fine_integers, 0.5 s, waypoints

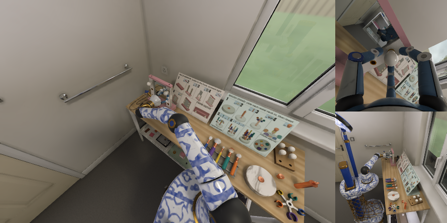R 624 451 234, 96 -28 -1, -24 -87 43, 42, tips 0 -29 147, 25 14 147, -26 14 146. Base. Head 22 50. Camera 12 180 807, 60 24 -77, 38 -93 0
62425,45128,23425,19286,1647,17880,4216,0,-2905,14666,2507,1447,14676,-2559,1416,14623,0,0,0,3847,8710

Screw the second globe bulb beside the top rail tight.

62314,45184,23238,13040,10366,9488,4208,0,-2903,14670,2514,1455,14670,-2563,1473,14614,8,-26,-1,3851,8707
